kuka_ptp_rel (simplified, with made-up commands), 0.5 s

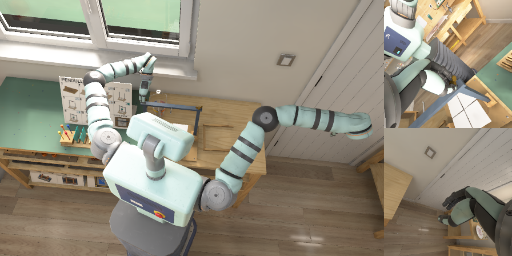R joints 122 29 102 76 -52 -106 -39, 447 -548 615, 1 0 -100, 99 -12 1, 22, tips 12 22 104, 20 56 105, 5 57 105. L joints 81 64 -85 78 -101 133 0, 417 303 354, -4 -1 -100, 95 32 -4, 7, tips 13 -29 104, 20 -48 105, 5 -48 105. Torso joints 411. Base. Camera -322 -206 1486, 52 16 -84, 40 -91 7

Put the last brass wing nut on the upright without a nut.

R: GRIP(22.3)
L: PTP_REL {A1 -0.56, A2 -0.36, A3 -0.06, A4 -0.49, A5 -0.03, A6 -0.59, A7 -0.08}
L: GRIP(0.0)
